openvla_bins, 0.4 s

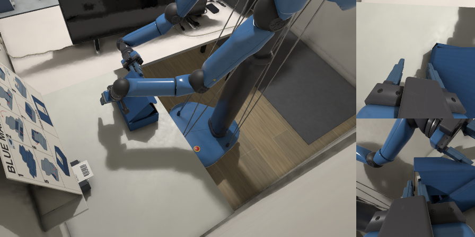R -196 -218 1208, 43 80 -43, -81 55 21, 15. L -333 -89 1181, -47 16 87, 82 -28 50, 59. Base. Camera 1877, 11 -51 -85

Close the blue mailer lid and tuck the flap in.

130 111 130 155 177 101 43 128 128 128 128 128 128 163 128 128 128
